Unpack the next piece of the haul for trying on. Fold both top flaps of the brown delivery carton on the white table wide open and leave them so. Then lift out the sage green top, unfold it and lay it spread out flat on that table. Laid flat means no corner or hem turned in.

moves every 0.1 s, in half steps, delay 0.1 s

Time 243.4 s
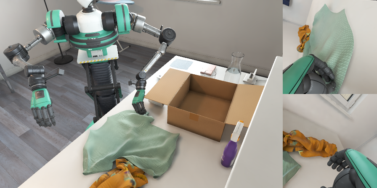C537 R397646405507598483537482409051t515514624i521580625m504580625r487581622l472583610e327611497 L492708480537589474557500582002t515460623i521443624m504442624r487445622l473443610e537626571

Lt503480491i499511496m500506498
hold
Lt503484492i500511496m500503499r500501500
Lt500510504i501497501m500497502l500502500
Lt500506504i501501501m500501502r500505500l500506500
Lt500505504m500502502r500505500
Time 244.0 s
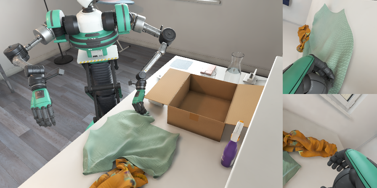C537 R397646405507598483537482409051t515514624i521580625m504580625r487581622l472583610e327611497 L492708480537589474557500582000t515453621i521445624m504446624r487447621l473444610e537626571

Lt500500502m500504501r500505500l500505499
Lt500497501i500503501m500505500
L500500503t500495500m500506500
L499486511502494503500t501494499i500504500
L494472522507486505500i500506499
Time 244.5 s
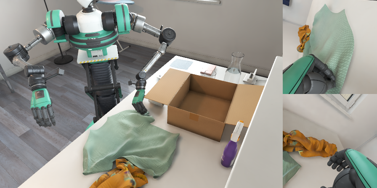C537 R397646405507598483537482409051t515514624i521580625m504580625r487581622l472583610e327611497 L492707480537589474557500582000t514458625i521447626m504450626r487453622l473451609e537626571

L492464532508480507500t501488497i499508498m501505498
L488466540507476509500t502477491i498513495m501507496
L485478545510474513500t504466484i498518492m501510494
L489490531507482509500t505466484i498518492
Lt502501499i501500500m501497499r500496500l500496500
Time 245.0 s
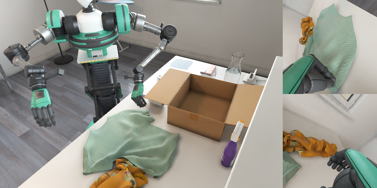C537 R397646405507598483537482409051t515514624i521580625m504580625r487581622l472583610e327611497 L490700489534593486542498591000t513456625i520450626m503453626r487453622l473451609e539622574

hold
Lr500497500
Lt501494498i499505498m501501499
Lt501491497i499506498
Lt501496499i499503499m500501500
Lt501497499i500503499
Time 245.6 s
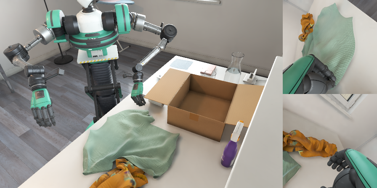C537 R397646405506598483537482409051t515514624i521580625m504580625r487581622l472583610e327611497 L489700491533594488539498592000t514457624i521448626m504450625r487449622l473447609e539622575

Lt501498499i500502499
hold
hold
Lt501496498i500503499
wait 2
L497492505498494504500
L492484509495488509500t500498499i500501499m500500499r500499500l499499500
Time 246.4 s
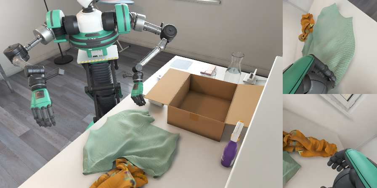C537 R397646405506598483537482409051t515514624i521580625m504580625r487581622l472583610e327611497 L489700491532594488539498592000t514457624i522448626m504450625r487449622l473447609e539622575

L484474512491482515500t500505500i500493501m500493500r500493500l499493501
L481470515490476516500t500504500i500496500m500495500r500496500l500496500
L482470516490472516500t500509501i500491501m500491501r500492500l500493500
L484472515491468517500t500504501i499497500m500497501r500497500l500497500
L489478511494466515500t500508500i499493499m500493500r500493500l500492500
